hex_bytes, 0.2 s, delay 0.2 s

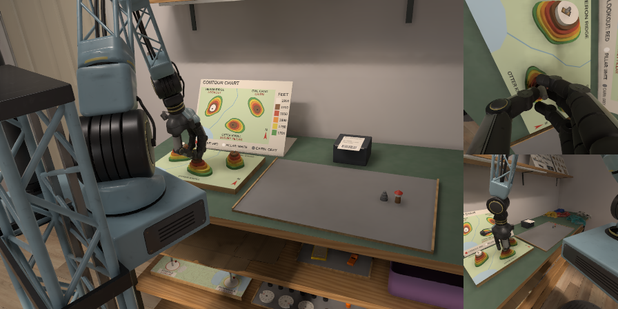R -188 557 1261, 17 97 18, 68 -25 69, 10, tips 0 -13 175, 30 0 174, 0 20 179, -30 -2 175. Base. Camera 661, -4 42 91, 100 9 0

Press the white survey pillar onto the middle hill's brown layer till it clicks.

8007F7822800800800FFF8007FA8118008008008007F17FC800800800800800800
